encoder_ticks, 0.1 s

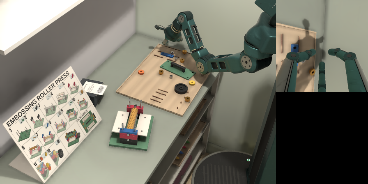R joints 51 48 89 18 -109 80, 447 -490 96, 7 -68 -73, -69 -56 45, 41, tips 0 -29 152, 25 14 153, -25 14 153. Torso joints 497. Base. Camera 451 1415 1303, 7 -76 -65, -99 -10 1
2629,2594,3064,2249,804,2962,41,0,-29,152,25,14,153,-25,14,153,497,0,0,2048

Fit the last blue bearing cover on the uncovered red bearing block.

2641,2626,2996,2317,824,3152,41,0,-28,153,25,14,153,-25,14,153,497,0,0,2048
